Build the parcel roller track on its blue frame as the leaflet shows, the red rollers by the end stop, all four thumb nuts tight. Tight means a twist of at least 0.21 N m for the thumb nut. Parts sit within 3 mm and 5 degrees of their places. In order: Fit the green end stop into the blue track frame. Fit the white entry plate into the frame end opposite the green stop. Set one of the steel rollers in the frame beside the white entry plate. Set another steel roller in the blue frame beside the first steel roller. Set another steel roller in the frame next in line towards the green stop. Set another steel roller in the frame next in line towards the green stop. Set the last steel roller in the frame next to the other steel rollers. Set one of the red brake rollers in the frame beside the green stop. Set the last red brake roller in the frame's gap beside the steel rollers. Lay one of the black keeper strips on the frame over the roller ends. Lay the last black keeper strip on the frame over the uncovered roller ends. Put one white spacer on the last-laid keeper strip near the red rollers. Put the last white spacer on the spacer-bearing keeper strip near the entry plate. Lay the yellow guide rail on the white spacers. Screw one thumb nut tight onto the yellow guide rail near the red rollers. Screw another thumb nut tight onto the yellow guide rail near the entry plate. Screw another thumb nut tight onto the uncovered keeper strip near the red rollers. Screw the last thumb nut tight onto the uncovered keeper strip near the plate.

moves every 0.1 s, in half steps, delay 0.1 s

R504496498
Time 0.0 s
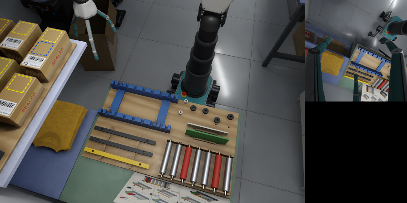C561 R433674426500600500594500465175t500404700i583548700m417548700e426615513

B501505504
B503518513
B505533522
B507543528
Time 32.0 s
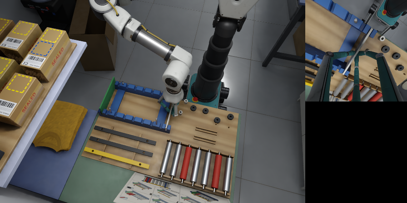C561 R515733371501600501596499473001t500491697i504504697m496504697e452630430

R503496501i501500500m499500500
R503494501501502502500t500499500i501501500m499501500
R501484502t500499500i501501499m499501499
R502470499t500498500i502501500m498501500
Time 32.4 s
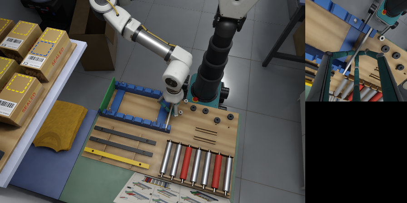C561 R515733371501600501596500472006t500488698i506506698m494506697e452630430

R501458497500500500500t500490501i510505501m490504501
R500454489t500484501i516507501m483507502
R499458470t500488501i515507501m485507502e503474486
R496464443t500494501i509504501
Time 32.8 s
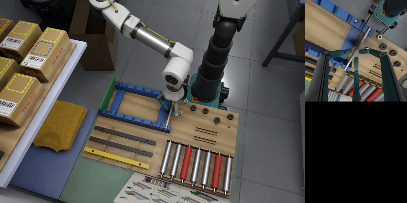C561 R515726370501600501596500472031t500475699i518511699m482511699e452627430

R495474414
R491482389498500501500t500499500m498501500
R490494372i501500500
R489502364m499500500e556502425
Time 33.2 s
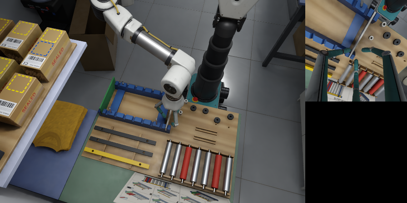C561 R514723355501600501596500472042t500472700i523514700m476514699e456624423

R488512362e564508424
R489520364e572514423
R490526376496498502500e574522428
R491530395e569526441
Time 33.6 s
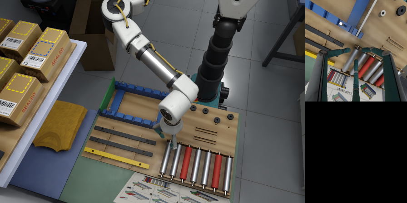C561 R511725332501600502596500472043t500472699i524514699m476514699e466625409

R495532424e556524457
R497532451
R498522475
hold
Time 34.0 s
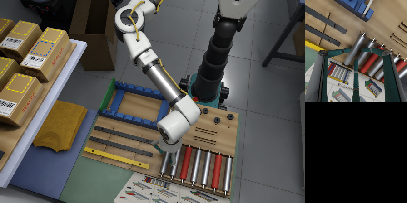C561 R510731319501600501596500473043t500472699i524514699m476514699e477629401

hold
hold
hold
hold
hold
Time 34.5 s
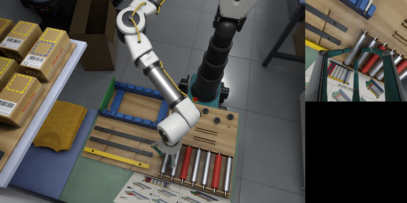C561 R510732318500600500596500473043t500472699i524514699m476514699e478630400

R503516501
R503532501
R503542501
R500538500
R501524502
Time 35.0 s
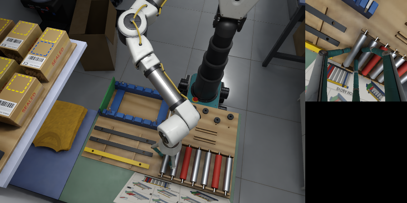C561 R510736318500600500596500473043t500472699i524514699m476514699e479633399

R503512501
hold
hold
hold
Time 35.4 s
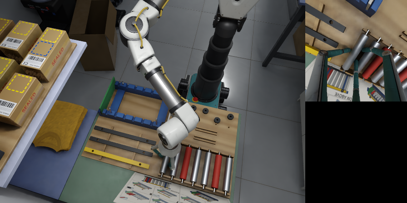C561 R510740318500600500596500473043t500472699i524514699m476514699e480635399

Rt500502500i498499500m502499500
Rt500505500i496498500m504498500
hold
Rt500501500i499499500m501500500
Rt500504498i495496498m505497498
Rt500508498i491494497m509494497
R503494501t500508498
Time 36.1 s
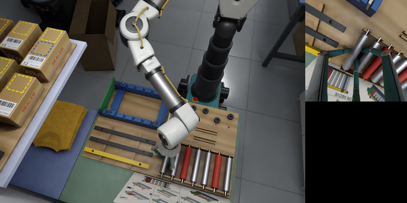C561 R510740318500600500596500473037t500474699i521513699m479513699e480635399

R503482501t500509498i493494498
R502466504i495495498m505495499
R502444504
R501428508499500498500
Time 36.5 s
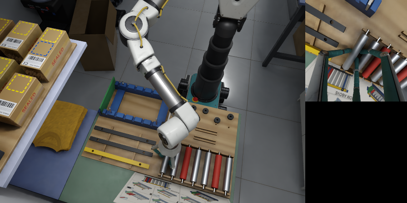C561 R510738318500600500596500473029t500475699i515511698m485511698e480634400

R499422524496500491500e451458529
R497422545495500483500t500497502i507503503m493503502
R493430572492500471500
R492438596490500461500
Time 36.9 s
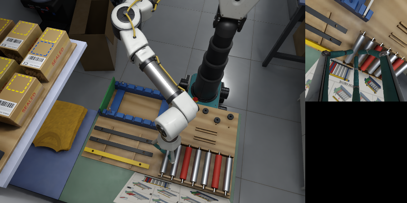C561 R510726321504600498596495473018t500482698i513508697m487508697e472627404

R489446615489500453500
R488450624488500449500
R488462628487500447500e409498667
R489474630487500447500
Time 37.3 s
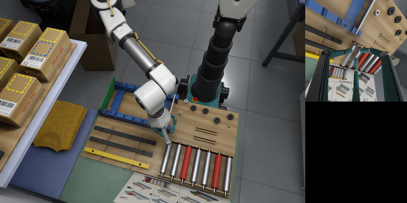C561 R509716337528596491592471474031t500478700i519511700m481511699e454626426

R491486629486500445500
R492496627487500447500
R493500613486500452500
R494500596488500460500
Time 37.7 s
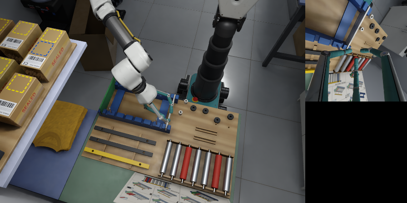C561 R509713358555582484579443477031t500478700i519511700m481511699e443626453

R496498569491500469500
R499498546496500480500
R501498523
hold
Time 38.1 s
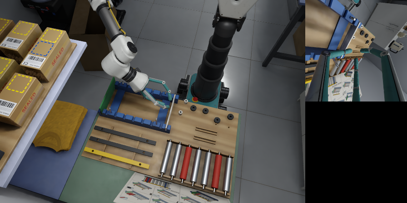C561 R509712371570568479566427481031t500478700i519511700m481511699e440625468

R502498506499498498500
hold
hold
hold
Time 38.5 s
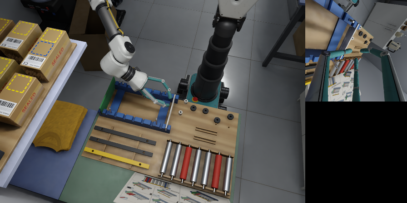C561 R509712372572567480564426482031t500478700i519511700m481511699e440625469

hold
R504496490502500506500t500494500i505503500m495502500
R505494476505500511500
R510490450507500521500i504502500m496502500e505498448
R511490426509500531500
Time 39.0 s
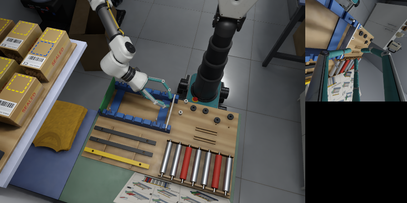C561 R509712371570569480566427481040t500473700i523513700m477513699e440625468

R514488397511500543500
R515490379515500552500
R518498365516500559500e550498334
R518510361514502561500e570492319
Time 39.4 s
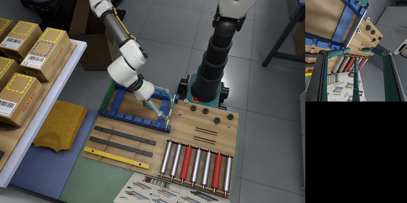C561 R509712356555583486580444478043t500472700i524514700m476514699e443626451

R518530361514502561500e591494317
R517546363514502559500e610500322
R515558379513500553500
R514564397510500546500
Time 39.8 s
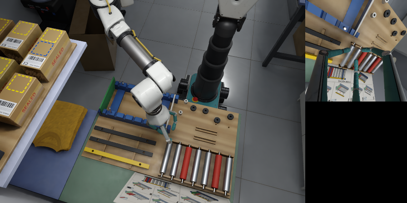C561 R510717334524597494593475474043t500472700i524514700m476514699e457625420

R510566429507500534500
R507566454503500523500
R502548478501500513500
hold
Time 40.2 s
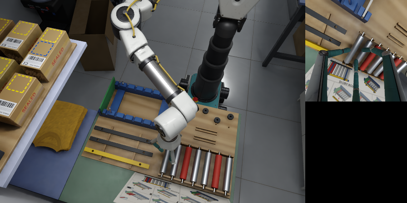C561 R510728319503600500596497473043t500472700i524514700m476514699e475629402

hold
R503500503
hold
hold
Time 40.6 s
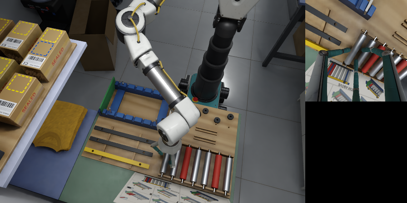C561 R510731318500600500596500473043t500472700i524514700m476514699e478631400

hold
R503516501
R503534501
R504544500
R503540501
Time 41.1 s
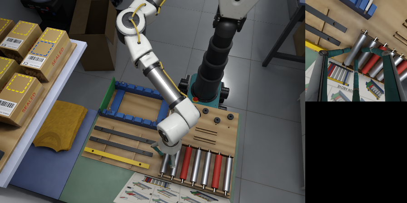C561 R510734318501600500596499473043t500472700i524514700m476514699e478632400

R501526502
hold
hold
hold
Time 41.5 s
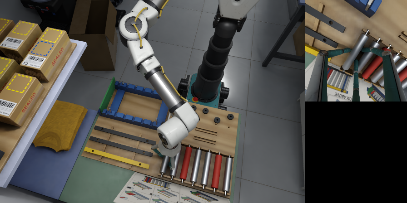C561 R510740318500600500596500473043t500472700i524514700m476514699e480635400

hold
Rt500505500i496497500m504498500
hold
Rt500505500
Rt500504499i497498499m502498499
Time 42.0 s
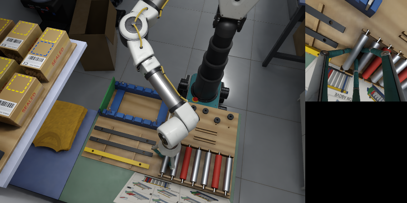C561 R510740318500600500596500473037t500474700i521512700m479513699e480635400

Rt500508497i492495497m507495497
Rt500509497i491494496m508494497
R503490503t500510497i491493497m508494498
R505474502t500510498i496493499m505494499e497484497
R503454503i498493499m503494499e489470500
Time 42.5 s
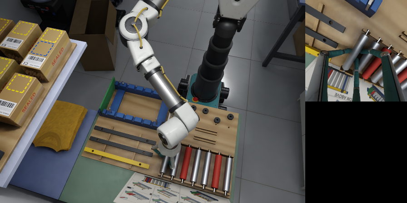C561 R510740318500600500596500473030t500475699i516512698m484512698e480635400

R502434504m501493499
R500422515498500496500i495494498m505495498
R499418533497500488500
R496424558495500476500
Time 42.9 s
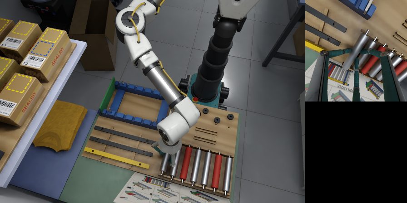C561 R510731319501600499596499473029t500475699i515511698m484511698e477630401

R491432584490500465500
R489442604489500457500
R487448620486500452500e390496654
R489456626487500447500m502494499e403498663
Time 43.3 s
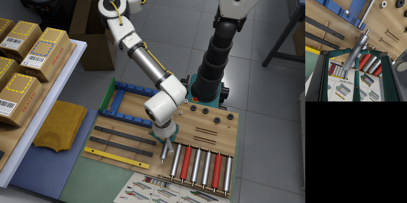C561 R510720330517598494595482473028t500476699i515512698m486512698e461626416

R491468629486500445500e418498668
R491480629486500445500
R490492628487500447500
R491496619486500450500t500509498i498494499m502494499
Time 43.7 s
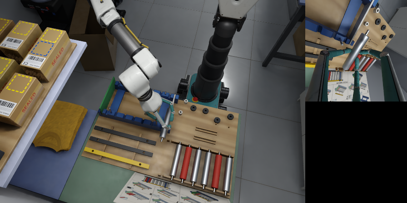C561 R510713351546588487585452476028t500475699i514512698m486512698e445626444

R492500607488500455500t500508498m501494499
R496498584490500465500i499494499
R498498557494498474500m500495499
R501498534496498484500i500494499
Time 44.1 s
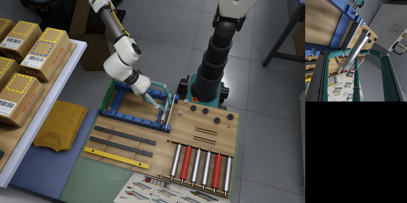C561 R509712368567572480569430480028t500475700i514511698m485511698e441626465

Ri499494499m501495499
R503498507t500510498i498493499m502495499
Rt500510497
Rm502494499
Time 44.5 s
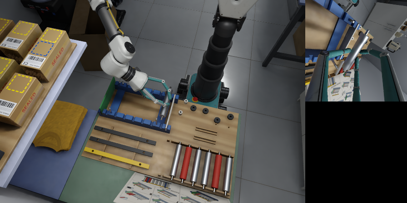C561 R509712372572567480564425482028t500475700i514511698m485511698e440625469

hold
hold
Ri498493498
hold
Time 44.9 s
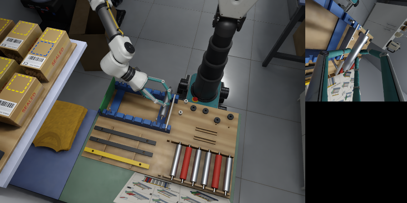C561 R509712373572567480564425482028t500475699i514511698m486511698e440625469

hold
R503500501
R503504501501498502500
R503514501
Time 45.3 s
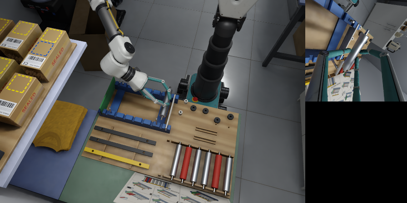C561 R509712372572567480564425482028t500474699i514510698m486510698e440625469

R503526501
R503542501
R503552501
R503554501500500500500e505518481
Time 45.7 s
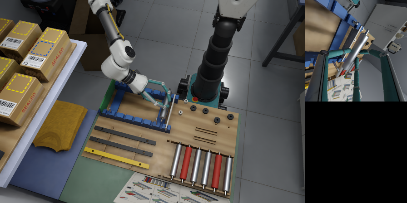C561 R509718372572567481565426482028t500474699i514510698m486510698e441627468

R501550502
R503542503i499493499m501494499
R502534504
R503528503
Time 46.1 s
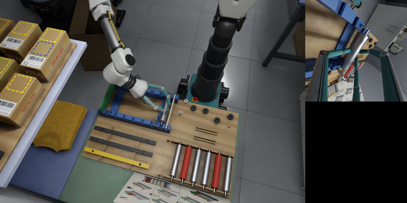C561 R509726372572567481564426482028t500474699i514510698m486510698e442630464

R503522501i496496498m504496498
R503516501
R503512501
hold
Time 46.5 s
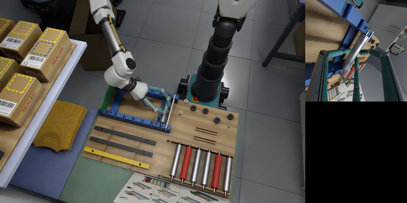C561 R509730373572567481565426482027t500475699i513511698m487511697e442632463

hold
Rt500510498i497494499m502495499
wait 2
Rt500505499i499497499m501497500
Rt500500499i500500499m501500500
R503496501502500499500t500499500i501501500m499500500
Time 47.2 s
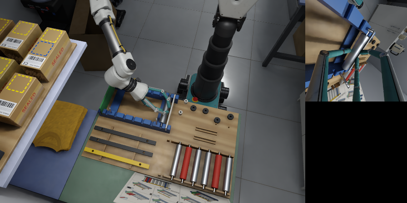C561 R509731372572567481565426482027t500474699i513511698m486511698e442633463

R501496502502502499500t500499500i502501500m498501500
R495490504t500499500i503501500m497501500
R485482506t500498500i503501500
R474470511m498501500
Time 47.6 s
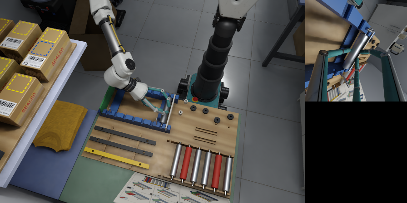C561 R508730373572567481564426481032t500472699i515513698m484512698e442633463

R468462511t500499500i505502501m495502501
R475458508t500501500i506501501m494501501
R489454500501500502500i506501501m494501501
R504444483501500508500i504500501
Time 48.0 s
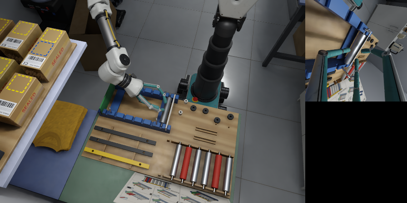C561 R503725374572567481564426481039t500471699i521514698m479514699e441630467

R516434461504498516500
R527428430507498527500m499500501e502480447
R538434404511500537500e510484409
R547452383513500547500e524488369
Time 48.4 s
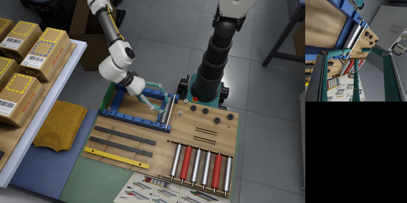C561 R505715367565574483571433480042t500472699i524514699m476514699e441627464

R552472368513502553500e541494342
R553498361514500555500e562496321
R554520359512502556500e584498311
R555540360512500556500
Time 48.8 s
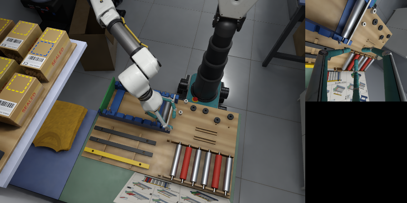C561 R512713345541591490587458475042t500472699i524514699m476514700e447625439

R555552365512502556500
R551558377512500549500
R543560396509502544500
R531562424507500532500
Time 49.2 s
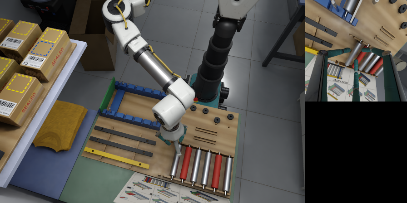C561 R518722323513599498595487473042t500472699i524514699m476514700e467627408

R521560452503500523500
R510544476
hold
hold
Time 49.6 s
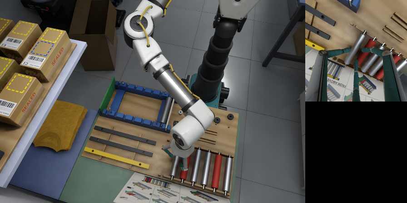C561 R521731315500600501596500473042t500472699i524514699m476514700e484631396

hold
hold
hold
hold
R503518501
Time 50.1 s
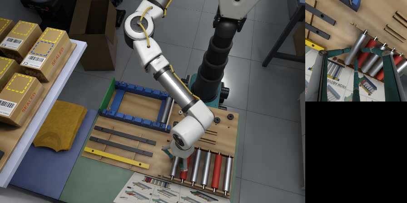C561 R521732315500600500596500473042t500472699i524514699m476514700e485632396

R501536502
R503546501e516520498
R503540501
R503526503
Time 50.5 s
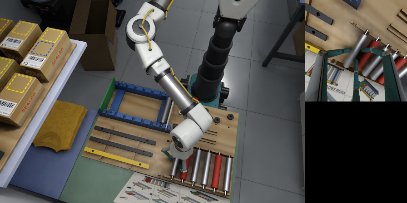C561 R521737315500600500596500473042t500472699i524514699m476514700e486634395

hold
hold
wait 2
Rt500505500i496498500m504497500
hold
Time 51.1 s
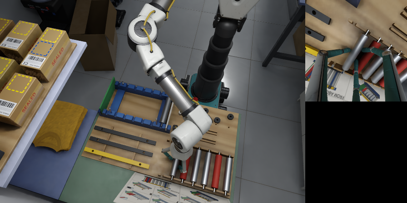C561 R521740315500600500596500473042t500472699i524514699m476514700e487635395

Ri496498500
Rt500503499i497498499m504498498
Rt500507498i493495498m509495497
Ri492495497m509494496
